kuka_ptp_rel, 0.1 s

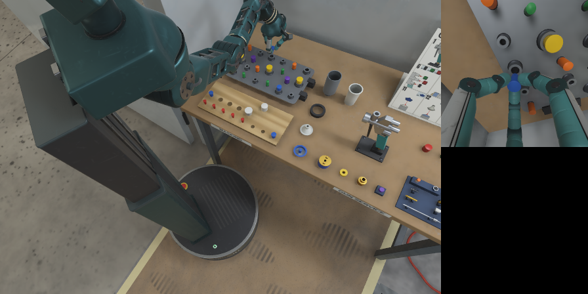R joints -37 46 51 -35 -78 -118, 573 290 78, 0 0 -100, -91 41 0, 13, tips 0 -15 152, 13 7 152, -13 8 152. Torso joints 681. Base. Camera 44 -425 981, 11 43 -90, 86 -49 -13

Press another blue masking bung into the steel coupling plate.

PTP_REL {A1 0.00, A2 0.09, A3 -1.53, A4 -0.24, A5 1.18, A6 0.89}
GRIP(17.0)
SET_thumb({thumb_x 0.0, thumb_y 7.2, thumb_z -7.0})
SET_index({index_x -8.1, index_y -5.0, index_z -11.0})
SET_middle({middle_x 9.1, middle_y -5.0, middle_z -11.0})
